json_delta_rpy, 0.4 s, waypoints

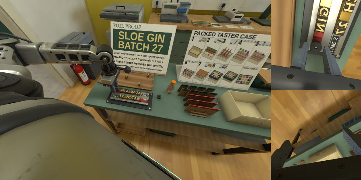R 286 -339 256, 0 0 -100, 0 100 0, 110. L 323 311 50, 0 0 -100, -95 -32 0, 30. Base. Head 31 52. Camera 104 39 453, 53 32 -79, 52 -85 0

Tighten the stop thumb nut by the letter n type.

{"right": {"position": {"x": 0.2, "y": 0.3, "z": -0.1}}, "left": {"position": {"x": 0.3, "y": -0.1, "z": -5.0}, "rotation": {"roll": 0.0, "pitch": 0.0, "yaw": 37.5}}, "head": {"pan": -0.1, "tilt": 0.0}}
